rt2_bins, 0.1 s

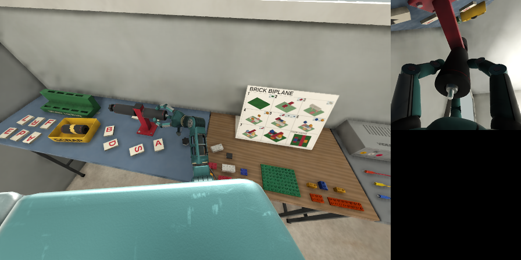R -127 590 147, -92 39 -1, -26 -59 76, 49, tips 0 -34 151, 29 17 151, -27 16 151. Base. Head 86 52. Camera 36 75 653, 4 61 -79, 100 -7 0

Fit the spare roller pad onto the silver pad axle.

0 128 128 128 128 128 128 177 128 115 132 144 139 136 115 136 133 128 128 128 128 128
